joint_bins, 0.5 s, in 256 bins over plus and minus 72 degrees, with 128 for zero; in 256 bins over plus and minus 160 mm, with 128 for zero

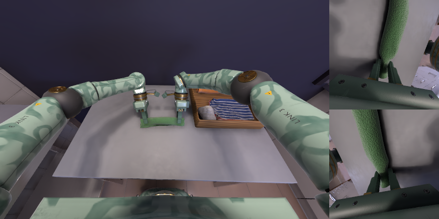R joints 92 2 -127 48 -77 100 -86, 481 -78 822, -52 3 -85, 85 0 -52, 23. L joints 81 15 -97 56 145 -109 -15, 479 102 823, -51 -15 -84, -85 0 52, 21. Torso joints 308. Base. Head 0 52. Camera 153 0 1337, 62 0 -79, 0 -100 0

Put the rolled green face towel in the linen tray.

138 139 132 158 123 105 154 48 132 138 129 152 110 144 133 44 128 128 128 128 128 128
